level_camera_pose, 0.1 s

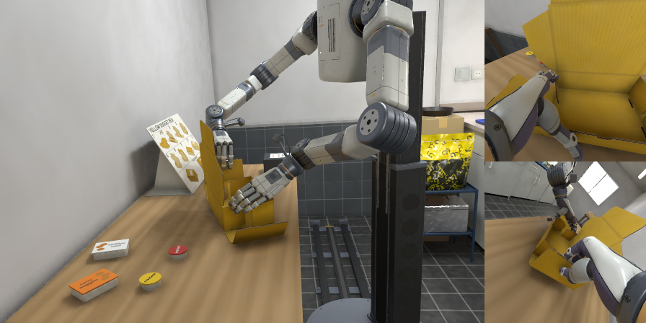R -80 358 1391, 1 96 -27, 25 -26 -93, 0, tips 13 40 124, 23 52 125, 1 53 125, -10 40 59, -21 40 55. L -2 412 1147, -43 80 40, 74 6 67, 96, tips 14 36 106, 20 -130 107, 4 -130 108, -13 -131 105, -31 -125 83. Base. Camera 1275, -2 24 97, 100 7 0
R480589598501596473525474407000t500500500i500500500m500500500r500500500l500500500 L500603537457580540574506567096t500500500i500500500m500500500r500500500l500500500 B500500500

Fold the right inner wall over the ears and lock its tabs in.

R483585587497599488526489404000t505527487i497487494m504485492r500501498l500501498 L499605537458581542574504567096t501500500i496509506m501500500l500500501
